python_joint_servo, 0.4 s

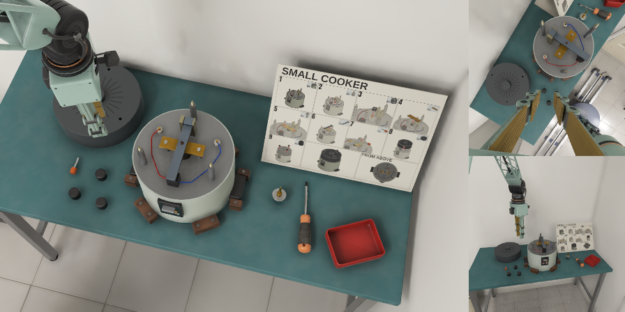R joints 20 29 109 1 42 44, 692 -234 1060, 1 1 -100, -90 -43 -1, 38. Torso joints 146. Base. Camera 167 -679 2141, 43 10 -90, 24 -97 0
arm.servo_j([0.345, 0.508, 1.906, 0.016, 0.725, 0.774])
arm.gripper.move(0.038)
torso.move(0.146)
base.move(0.000, 0.000, 0.000)

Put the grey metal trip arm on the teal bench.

arm.servo_j([0.442, 0.553, 1.781, -0.002, 0.802, 0.125])
